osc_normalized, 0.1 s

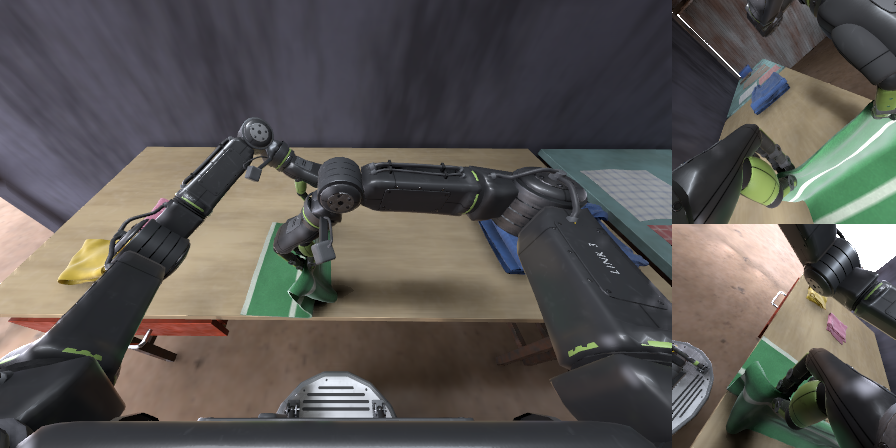R 354 70 938, -1 -15 -99, 7 99 -15, 1, tips 15 33 123, 21 48 125, 4 51 124, -13 47 122, -28 49 110. L 539 46 939, -2 -15 -99, 9 99 -15, 1, tips 16 -30 124, 21 -46 124, 6 -46 125, -13 -47 122, -28 -49 109. Base. Head 0 49. Camera 102 1 1359, 66 0 -75, 0 -100 0

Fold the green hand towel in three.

[0.001, 0.015, 0.010, -0.007, 0.001, 0.000, 1.00, 0.000, 0.000, 0.000, 0.000, 0.000, 0.000, 0.000, 0.000, 0.000, 0.000, 0.000, 0.000, 0.000, 0.000, 0.000, 0.001, 0.017, 0.009, -0.014, 0.001, 0.007, 1.00, 0.000, 0.000, 0.000, 0.000, 0.000, 0.000, 0.000, 0.000, 0.000, 0.000, 0.000, 0.000, 0.000, 0.000, 0.000, 0.000, 0.000, 0.000, 0.000, 0.000]
